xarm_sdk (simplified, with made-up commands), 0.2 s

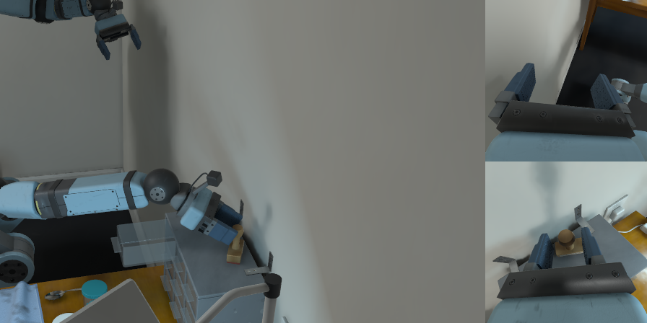R 649 -886 280, 79 -42 -44, -47 -89 0, 48. L 574 23 325, 30 -75 -59, -95 -23 -19, 94. Camera 226 -2041 1175, 30 81 -51, 95 -31 8
right.set_servo_cartesian([649.5, -886.5, 280.5, 179.8, -63.8, -27.6])
right.set_gripper_position(436)
left.set_servo_cartesian([574.0, 23.4, 324.8, -162.3, -51.7, -90.5])
left.set_gripper_position(850)

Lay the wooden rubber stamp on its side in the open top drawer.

right.set_servo_cartesian([658.1, -891.4, 276.6, 179.8, -63.9, -27.6])
left.set_servo_cartesian([574.0, 23.4, 324.9, -162.3, -51.7, -90.5])
